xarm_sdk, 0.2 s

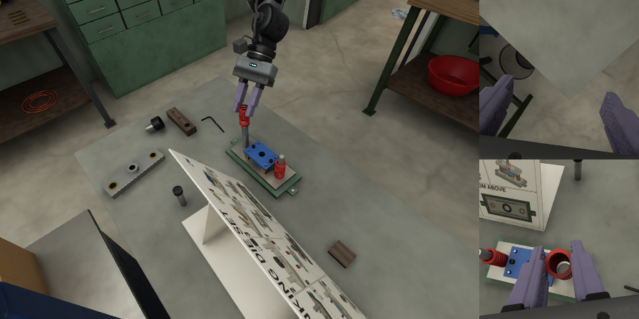R 137 -449 173, 61 -29 -74, -43 -90 0, 27. L 452 -9 307, 9 -13 -99, -97 20 -11, 94. Base. Camera 643 -398 627, -60 -9 -79, -8 100 -5
right.set_servo_cartesian([137.1, -449.3, 173.1, 179.7, -42.2, -25.2])
right.set_gripper_position(245)
left.set_servo_cartesian([452.5, -9.4, 307.1, -173.5, -6.5, -102.2])
left.set_gripper_position(850)
base.move(0.0, 0.0, 0.0)

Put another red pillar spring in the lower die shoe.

right.set_servo_cartesian([137.0, -449.4, 156.1, 180.2, -42.6, -25.0])
right.set_gripper_position(0)
left.set_servo_cartesian([452.6, -9.6, 307.2, -173.6, -6.5, -102.3])
